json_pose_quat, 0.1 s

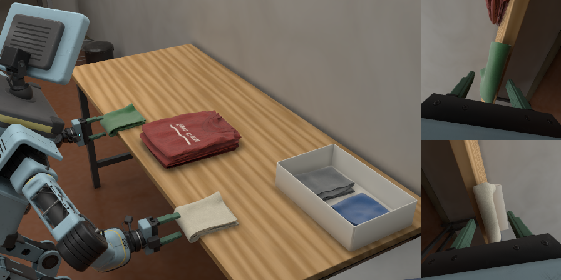R 461 -395 12, 100 -2 1, -1 -1 100, 70. L 473 378 5, 100 -2 3, 3 0 -100, 70. Base. Camera -53 -1569 1085, 41 76 -51, 87 -49 -2
{"right": {"position": [0.461, -0.395, 0.012], "rotation": [0.506, 0.503, 0.491, 0.500], "gripper": 0.070}, "left": {"position": [0.473, 0.378, 0.005], "rotation": [0.503, -0.490, 0.495, -0.512], "gripper": 0.070}, "base": [0.000, 0.000, 0.000]}

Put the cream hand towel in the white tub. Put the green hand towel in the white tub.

{"right": {"position": [0.480, -0.395, 0.015], "rotation": [0.509, 0.500, 0.490, 0.500]}, "left": {"position": [0.490, 0.378, 0.007], "rotation": [0.507, -0.486, 0.494, -0.513]}}
